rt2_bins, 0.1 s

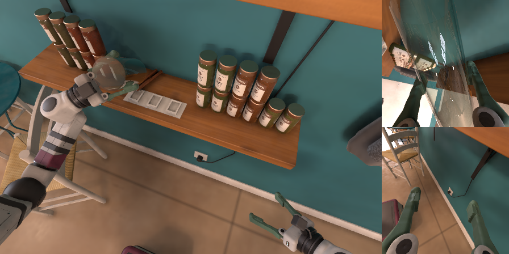R 499 -311 833, 46 73 -50, 81 -58 -9, 100. L 639 192 1087, 70 -66 28, 37 67 64, 84. Camera 315 -125 1479, 49 18 -86, 36 -93 1

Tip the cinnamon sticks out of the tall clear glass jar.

0 128 128 128 128 128 128 0 132 127 128 139 118 133 76
